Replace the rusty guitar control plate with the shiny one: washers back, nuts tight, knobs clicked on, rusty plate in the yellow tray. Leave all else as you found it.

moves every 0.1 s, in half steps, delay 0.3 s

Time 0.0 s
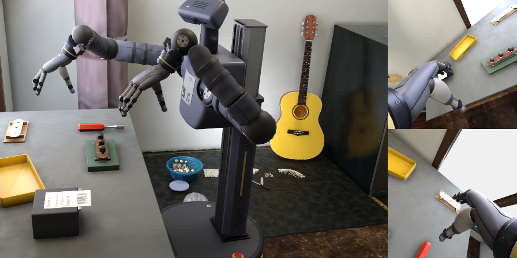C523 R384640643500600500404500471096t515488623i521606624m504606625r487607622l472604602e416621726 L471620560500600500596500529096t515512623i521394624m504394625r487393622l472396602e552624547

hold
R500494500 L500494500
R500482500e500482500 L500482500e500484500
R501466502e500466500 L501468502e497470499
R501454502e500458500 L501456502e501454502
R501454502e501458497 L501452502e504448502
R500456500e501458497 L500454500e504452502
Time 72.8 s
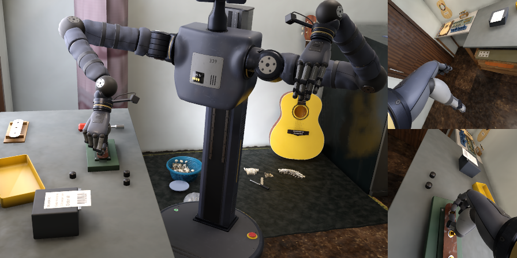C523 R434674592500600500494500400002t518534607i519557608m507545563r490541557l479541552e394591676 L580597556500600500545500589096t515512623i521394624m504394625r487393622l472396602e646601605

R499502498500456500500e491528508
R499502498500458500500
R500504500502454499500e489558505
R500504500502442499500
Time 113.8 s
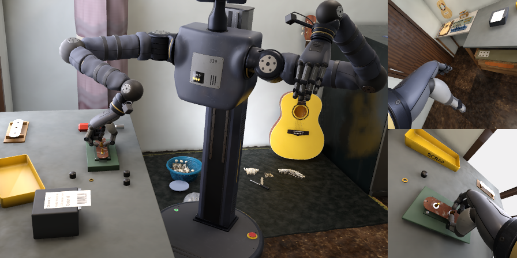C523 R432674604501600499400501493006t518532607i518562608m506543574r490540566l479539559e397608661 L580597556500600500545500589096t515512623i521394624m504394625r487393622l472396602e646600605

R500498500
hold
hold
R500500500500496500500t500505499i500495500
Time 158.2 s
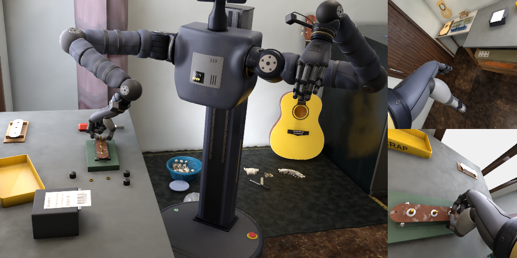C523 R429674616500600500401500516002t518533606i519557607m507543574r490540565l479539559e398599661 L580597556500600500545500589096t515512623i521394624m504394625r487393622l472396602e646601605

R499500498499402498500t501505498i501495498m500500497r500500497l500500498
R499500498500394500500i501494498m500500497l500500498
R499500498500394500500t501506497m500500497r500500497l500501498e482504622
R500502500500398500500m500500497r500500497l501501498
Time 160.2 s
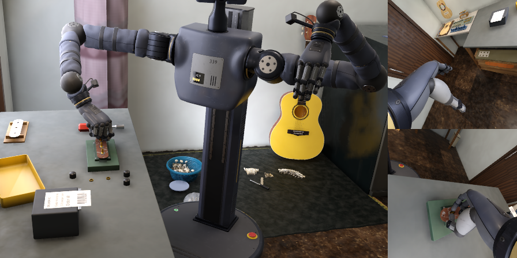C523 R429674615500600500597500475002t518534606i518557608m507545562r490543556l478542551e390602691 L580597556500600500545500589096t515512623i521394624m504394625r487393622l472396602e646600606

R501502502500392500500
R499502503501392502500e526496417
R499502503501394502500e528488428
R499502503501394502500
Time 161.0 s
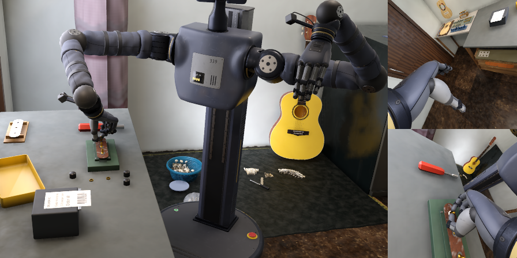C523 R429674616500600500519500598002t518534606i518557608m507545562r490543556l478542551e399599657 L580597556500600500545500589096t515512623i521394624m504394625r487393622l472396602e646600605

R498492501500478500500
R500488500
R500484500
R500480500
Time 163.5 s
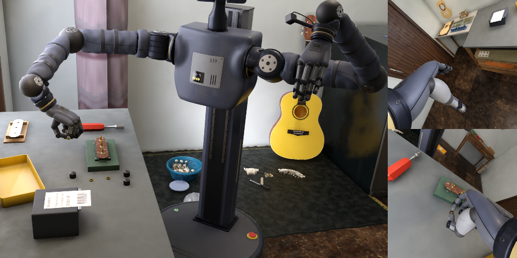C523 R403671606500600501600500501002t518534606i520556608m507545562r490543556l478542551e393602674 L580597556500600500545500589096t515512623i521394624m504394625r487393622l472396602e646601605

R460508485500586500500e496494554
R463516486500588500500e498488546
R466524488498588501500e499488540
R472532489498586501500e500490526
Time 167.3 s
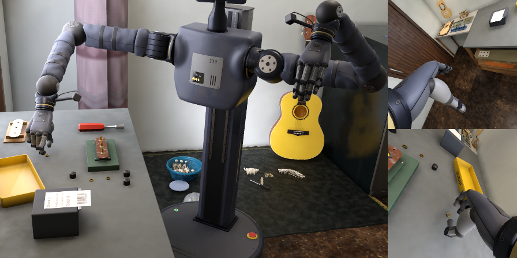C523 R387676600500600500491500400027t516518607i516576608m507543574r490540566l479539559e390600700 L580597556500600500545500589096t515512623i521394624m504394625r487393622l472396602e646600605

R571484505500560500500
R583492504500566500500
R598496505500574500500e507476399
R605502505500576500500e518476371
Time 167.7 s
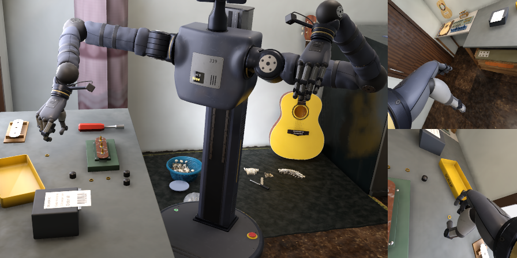C523 R397667601500600500458501409029t516517607i516577608m507543574r490540566l479539559e391598700 L580597556500600500545500589096t515512623i521394624m504394625r487393622l472396602e646600605

R606506507500574500500e533484357
R590512507502562499500
R560520505503542498500
R531522504503524498500
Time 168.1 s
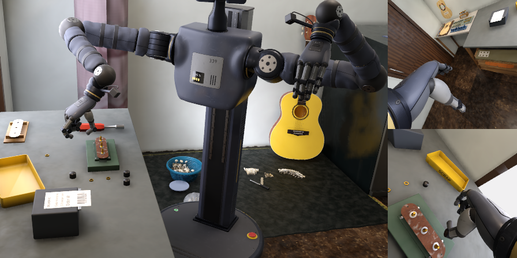C523 R420665602500600499414499450029t516517607i516577608m507543574r490540566l479539559e394594672 L580597556500600500545500589096t515512623i521394624m504394625r487393622l472396602e646600605

R513512501502510499500
hold
hold
hold
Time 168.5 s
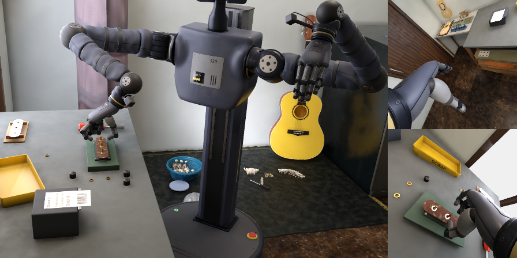C523 R431669603500600500403500476029t516517607i516577608m507543574r490540566l479539559e399596660 L580597555500600500545500589096t515512623i521394624m504394625r487393622l472396602e646600605

hold
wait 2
R501512502
R499524503
R498526501
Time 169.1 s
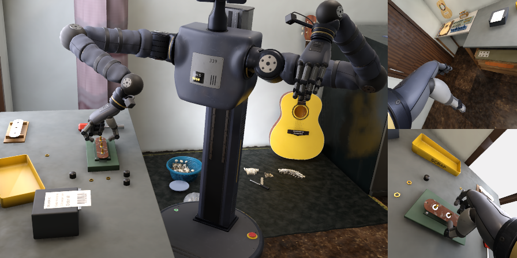C523 R432669603500600500403500476029t516517607i516577608m507543574r490540566l479539559e399596660 L580597556500600500545500589096t515512623i521394624m504394625r487393622l472396602e646600605

R500522500500502500500
R500518500
R500512500
R500506500
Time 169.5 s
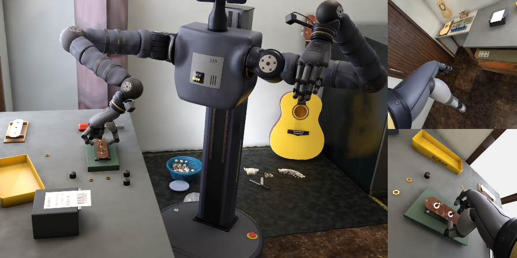C523 R432674604500600500403500476029t516517607i516577608m507543574r490540566l479539559e399599659 L580597556500600500545500589096t515512623i521394624m504394625r487393622l472396602e646600605

hold
Rm499500501
hold
Rt501505500i501496500
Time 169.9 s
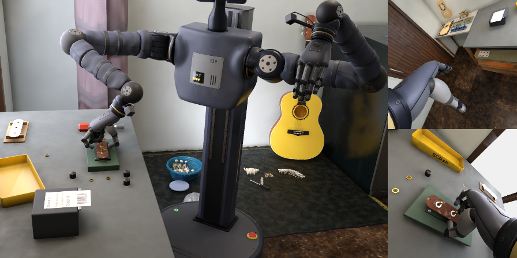C523 R432676604500600500403500477029t516517607i516577608m507543574r490540566l479539559e399600658 L580597556500600500545500589096t515512623i521394624m504394625r487393622l472396602e646600605

Rt501506500i501495500
Ri501495500
Ri500495500
Ri500495500
Rt499496500i500495500
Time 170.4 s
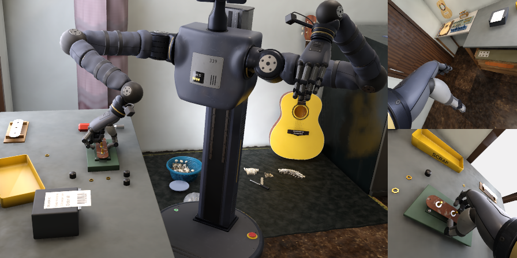C523 R432676604500600500403500477022t517521607i517573608m506543574r490540566l479539559e399600658 L580597556500600500545500589096t515512623i521394624m504394625r487393622l472396602e646600605

Rt499497499i500499499
Rt500502498i501497498m500500499r500500499
Rt500504499m501500497r500501498l500500498
Rt500504499i500496499r500500497
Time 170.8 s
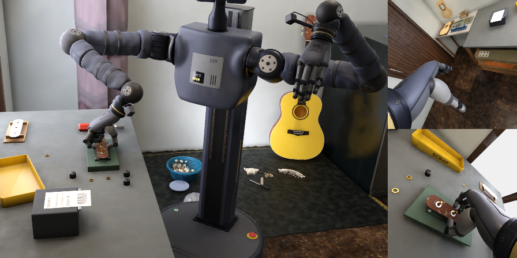C523 R432676604500600500403500477021t517520607i517568608m506543574r490540566l479539559e399600658 L580597556500600500545500589096t515512623i521394624m504394625r487393622l472396602e646600605

Rt500503499i500495499m500500497r500500497l500500498
Rt500504499i501494499m500500497r500501498l501500498
Rt500502500i501495499
Rt500502499
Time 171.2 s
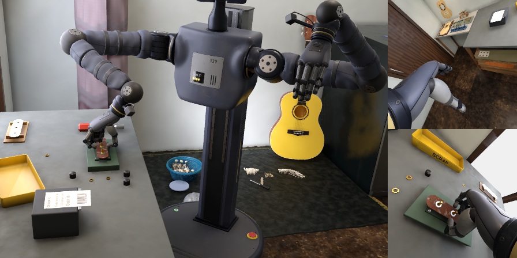C523 R432676604500600500403500477019t517522606i517569607m507543571r490540563l478540557e399600658 L580597556500600500545500589096t515512623i521394624m504394625r487393622l472396602e646600605

R500500500
R500496500
R500492500
R498490501
R498490501
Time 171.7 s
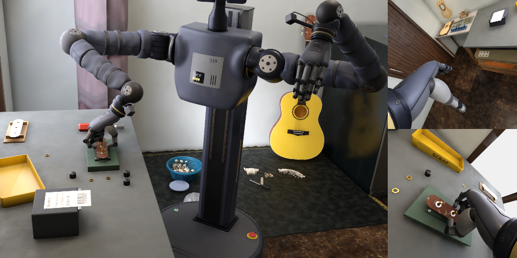C523 R432676604500600500403500477019t517523607i517569608m506543569r490541562l479540556e399599658 L580597556500600500545500589096t515512623i521394624m504394625r487393622l472396602e646600605

R500488500
R500486500
R500486500e501488502
R500484500e501484502
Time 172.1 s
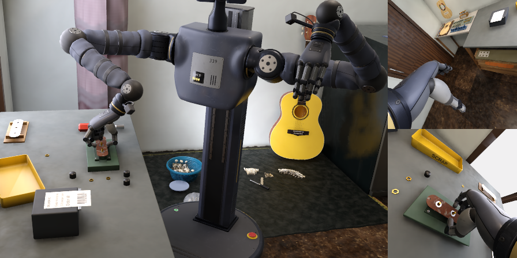C523 R432674604500600500403500476019t517523607i517568608m506543569r490541562l479540556e399598659 L580597556500600500545500589096t515512623i521394624m504394625r487393622l472396602e646600605

R500482500
R500482500
R500484500
R500488500
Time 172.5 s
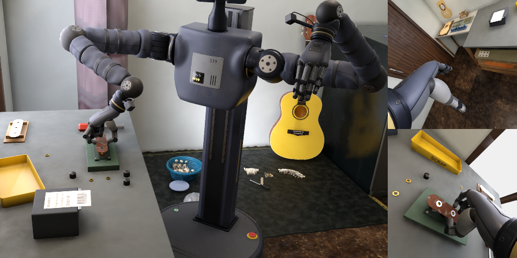C523 R432670604500600500403500477019t517523607i517569608m506543569r490541562l479540556e399596659 L580597556500600500545500589096t515512623i521394624m504394625r487393622l472396602e646600605

hold
R500498500
hold
hold
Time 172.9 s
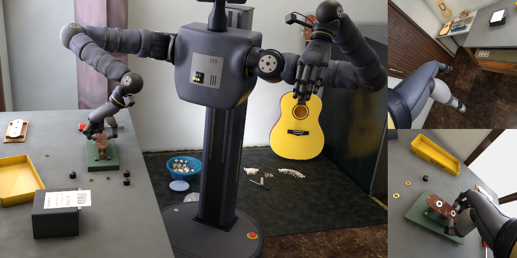C523 R432668604500600500403500477019t517523607i517569608m506543569r490541562l479540556e399595660 L580597556500600500545500589096t515512623i521394624m504394625r487393622l472396602e646600605

R488492496
R471486492
R447486484
R427492478
R416502475
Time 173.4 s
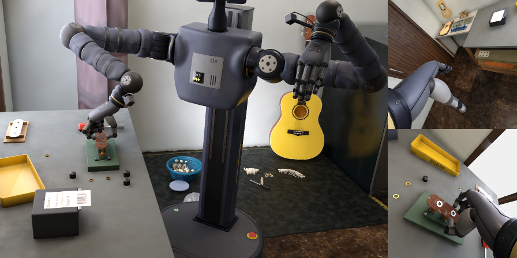C523 R431667603500600500403500477019t517523607i517569608m506543569r490541562l479540556e398594661 L580597555500600500545500589096t515512623i521394624m504394625r487393622l472396602e646600605

R416514475e492502524
R431540477
R449560483
R470568490
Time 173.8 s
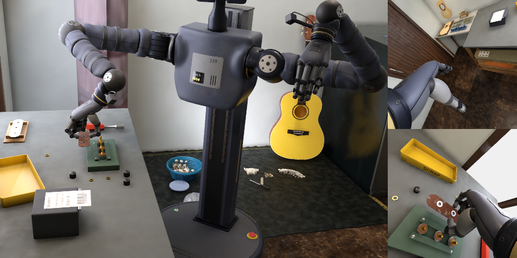C523 R413666598501600500403501477019t517523607i517569608m506543569r490541562l479540556e395595669 L580597556500600500545500589096t515512623i521394624m504394625r487393622l472396602e646600605

R488560496
R500542500
R503526501
R502514499
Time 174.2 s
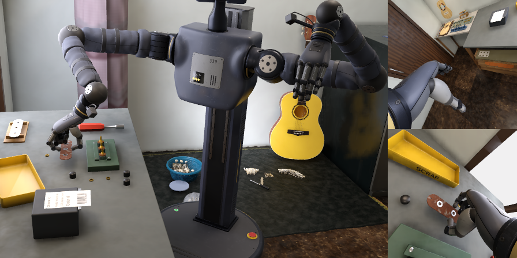C523 R404679595501600500403501477019t517523607i517569608m506543569r490541562l479540556e395601668 L580597555500600500545500589096t515512623i521394624m504394625r487393622l472396602e646600605

R500508500
hold
Rt499502499i501494497
hold
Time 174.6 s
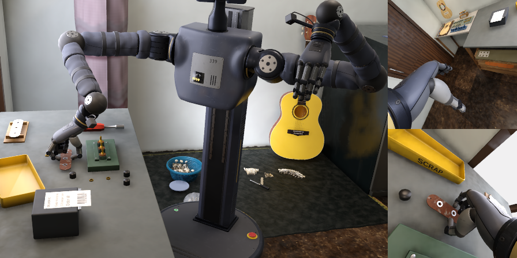C523 R404684595500600500403500477019t517523607i517569608m506543569r490541562l479540556e395603667 L580597555500600500545500589096t515512623i521394624m504394625r487393622l472396602e646600605

hold
Rt499501499i500497499
Rt500500499i500500501
Rt500498499i500502500
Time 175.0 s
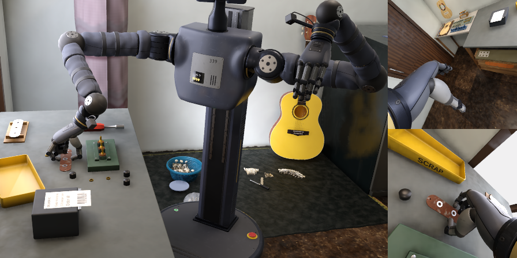C523 R404684595500600500403500477019t517522607i517568608m506543569r490541562l479540556e395604667 L580597556500600500545500589096t515512623i521394624m504394625r487393622l472396602e646600605

Rt500497500i500503500
Rt499496501i499505500
Rt499495501i499508500m500500502r500500501l500500501
Ri499507500m500500503r500500502l500500502
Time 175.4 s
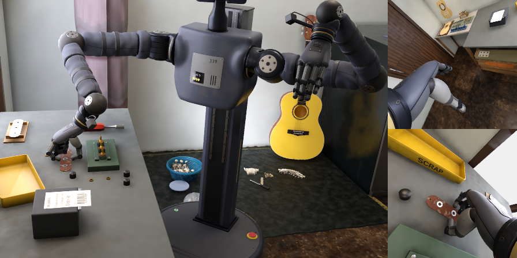C523 R404684595500600500403500477019t517522606i517569608m506543569r490541562l479540556e395604667 L580597556500600500545500589096t515512623i521394624m504394625r487393622l472396602e646600605

Ri499506500m500500504r500499503
Ri499504499r500500502l500500502
Rm500500502r500500502
R500496500i500501500r500500501l500500501
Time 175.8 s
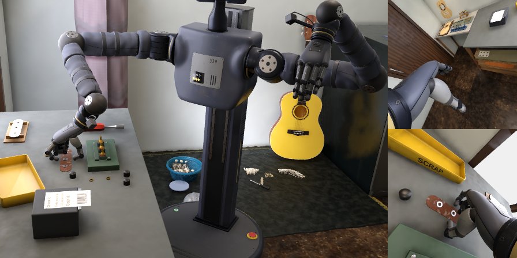C523 R404684595500600500403500477028t516517607i516576608m506543571r490541563l479540557e395603667 L580597556500600500545500589096t515512623i521394624m504394625r487393622l472396602e646600605

R500486500t500501499i500498500
R494472506e497478511
R482458516i500498500l500500501
R462458533
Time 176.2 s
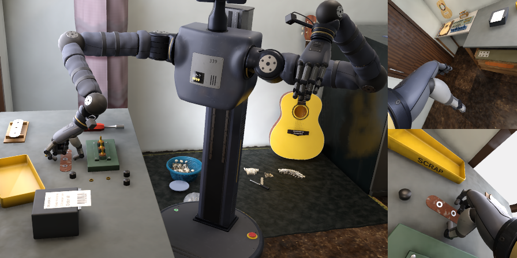C523 R404684595500600500403500477031t516516607i516580607m506543574r490541566l479539559e395603667 L580597556500600500545500589096t515512623i521394624m504394625r487393622l472396602e646600605

R439472553t500499500
R426486563
R422494568e488504590
R422494568e494504589
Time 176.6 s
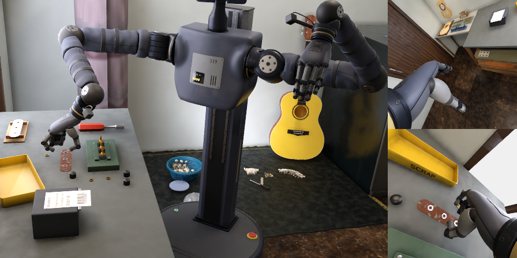C523 R397676600500600500403500477028t516517606i516577607m506543574r490541566l478539560e392599679 L580597555500600500545500589096t515512623i521394624m504394625r487393622l472396602e646600605

R423494565500502500500e499508585
R423496565e504512578
R423496565
R423494565
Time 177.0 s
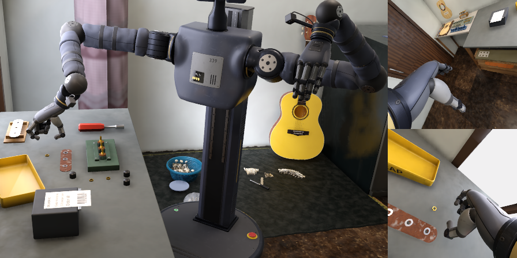C523 R382674613500600500403500477029t516516607i516577607m506543574r490541566l478539560e390600694 L580597556500600500545500589096t515512623i521394624m504394625r487393622l472396602e646601605

R424494567
R424494567
R424496564501502502500
R435496555
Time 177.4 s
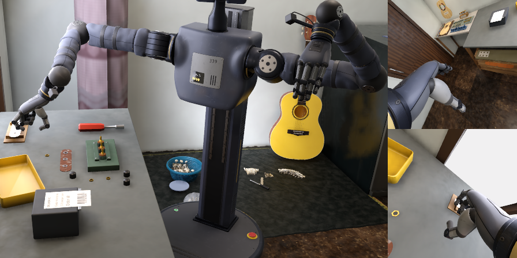C523 R363673629501600500403501477029t516516607i516577607m506543574r490541566l478539560e393604716 L580597556500600500545500589096t515512623i521394624m504394625r487393622l472396602e646600605

R453496539
R474498523
R489500509
R498500501
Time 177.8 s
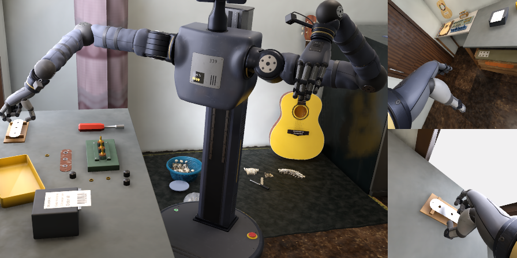C523 R349672641500600500402500478029t516516607i516577607m506543574r490541566l478539560e395606723 L580597556500600500545500589096t515512623i521394624m504394625r487393622l472396602e646600605

hold
R500500500
hold
hold
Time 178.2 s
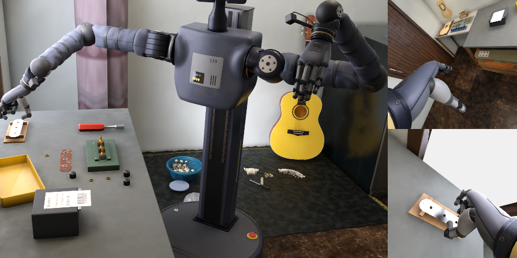C523 R345672645500600500402500478029t516516607i516577607m506543574r490541566l478539560e396607725 L580597556500600500545500589096t515512623i521394624m504394625r487393622l472396602e646600605

hold
R505502492
R510506486
R508516490500498500500
R503526498
R500530500
R498528501
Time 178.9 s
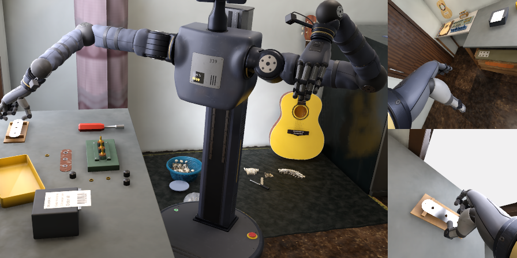C523 R347673643500600500402500478029t516516607i516577607m506543574r490541566l478539560e395607724 L580597556500600500545500589096t515512623i521394624m504394625r487393622l472396602e646600605

R500520500
R500514500
hold
hold
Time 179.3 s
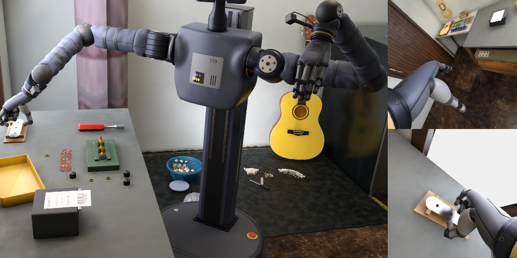C523 R347678643500600500403500477029t516516607i516577607m506543574r490541566l478539560e395607722 L580597556500600500545500589096t515512623i521394624m504394625r487393622l472396602e646600605

hold
Rt501505500i501495501
hold
Ri501495500
Rt500503500i500495500
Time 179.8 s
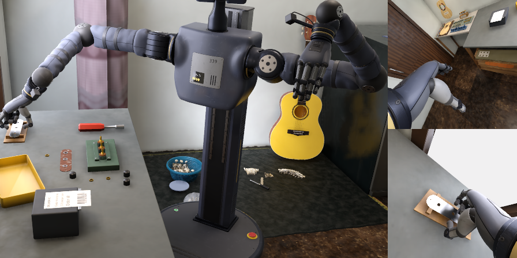C523 R347680643500600500403500477029t516516607i516577607m506543574r490541566l478539560e395607722 L580597556500600500545500589096t515512623i521394624m504394625r487393622l472396602e646600605

Ri500495500
Ri500495500
Rt500501500i501495500
Rt500503498i501496498l500500499
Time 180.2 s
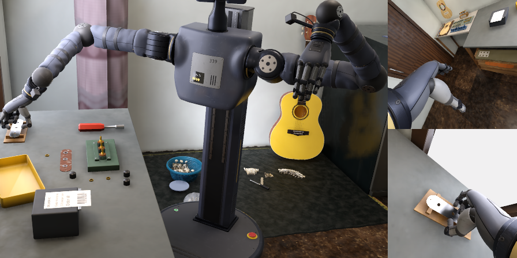C523 R347680643500600500403500477020t517522607i517571608m506543574r490541566l478539560e395607722 L580597556500600500545500589096t515512623i521394624m504394625r487393622l472396602e646600605

Rm500500498r500500498l500500498
R500496500t500506498i500495498m500500497r500500497
R500490500t500504499i501494498l501500498
R502484499m500500498l501500498
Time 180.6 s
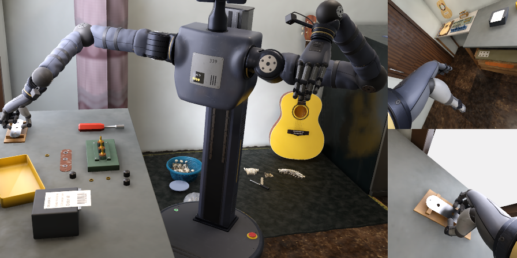C523 R347680643500600500403500477019t517523607i517569608m506543574r490541565l478539559e395607722 L580597556500600500545500589096t515512623i521394624m504394625r487393622l472396602e646600605

R502480499
R500478500
R500482500
R500490500
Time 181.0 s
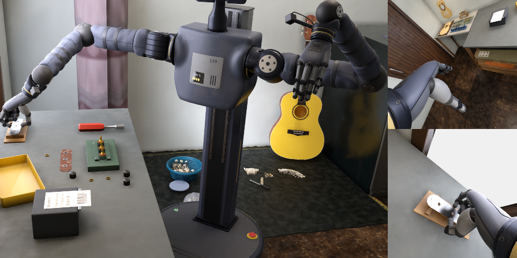C523 R347678643500600500403500477018t517523607i517569608m506543571r490541563l479540557e395607723 L580597556500600500545500589096t515512623i521394624m504394625r487393622l472396602e646600605

hold
hold
R503482498
R513464494
